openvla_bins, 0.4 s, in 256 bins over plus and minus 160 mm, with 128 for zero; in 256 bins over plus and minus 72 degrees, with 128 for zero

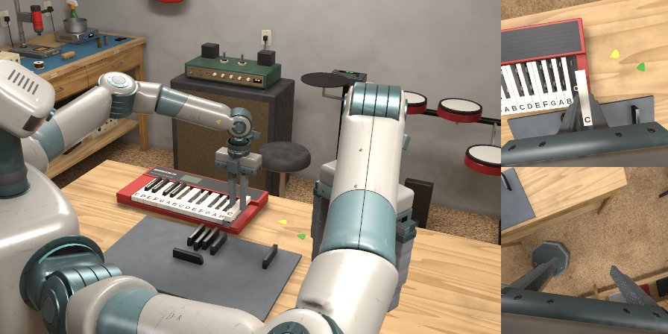R 151 162 826, -2 90 44, 63 35 -69, 128. L -38 110 1663, -2 90 43, 91 19 -36, 21. Base. Camera 1776, 2 -90 -44

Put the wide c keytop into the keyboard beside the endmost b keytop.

128 128 128 128 128 128 255 125 129 149 128 128 129 0 128 128 128
